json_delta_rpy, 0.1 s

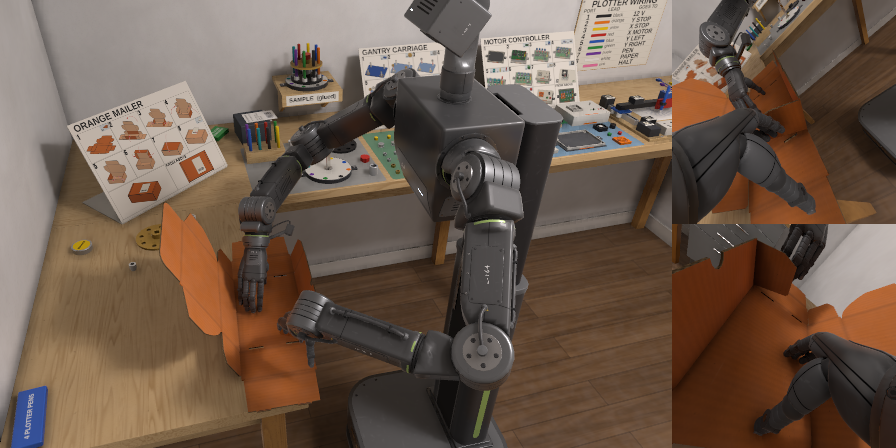R 472 -24 862, 1 1 -100, 27 96 1, 81, tips 12 -9 103, 18 87 105, 4 93 103, -10 93 100, -24 91 84. L 406 196 906, 1 0 -100, -13 99 0, 81, tips 13 11 103, 18 -86 105, 3 -90 105, -10 -90 102, -23 -88 86. Base. Camera 522 986 1769, -18 -80 -57, -98 22 1

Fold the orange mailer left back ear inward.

{"right": {"thumb": {"thumb_x": 0.8, "thumb_y": -1.3, "thumb_z": -0.2}}, "left": {"position": {"x": 15.5, "y": 12.1, "z": -0.8}, "rotation": {"roll": -0.5, "pitch": -2.1, "yaw": 0.0}}}
